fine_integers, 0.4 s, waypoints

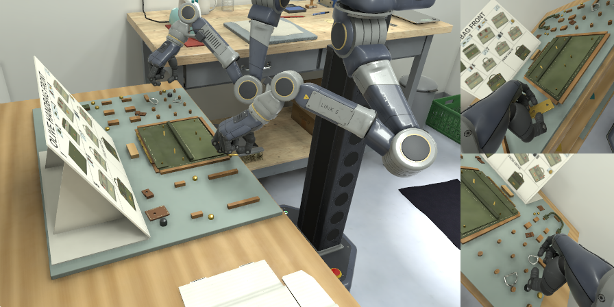R 420 -267 74, 0 0 -100, 97 26 0, 15, tips 17 26 107, 18 68 108, 6 44 74, -10 40 67, -21 39 60. L 368 159 51, 2 -1 -100, -92 39 -2, 10, tips 18 -29 107, 18 -63 108, 6 -45 63, -10 -43 57, -22 -42 52. Base. Camera 758 961 640, -36 -75 -55, -91 41 4
41951,-26673,7381,-19129,-24909,-19,1454,1741,2612,10679,1763,6778,10760,624,4354,7428,-988,3983,6658,-2145,3879,5957,36755,15935,5069,-17251,26122,-294,1005,1821,-2882,10700,1763,-6314,10814,642,-4460,6266,-1047,-4265,5674,-2189,-4187,5169,0,0,0

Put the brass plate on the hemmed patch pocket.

41950,-26741,7359,-19124,-24907,-32,1499,1744,2604,10680,1827,6721,10756,625,4368,7441,-994,4029,6606,-2108,3926,5922,38937,5355,5061,-20718,23557,-43,0,1811,-3735,10238,1944,-5394,10373,640,-4462,6257,-1066,-4286,5646,-2151,-4186,5165,2,4,2
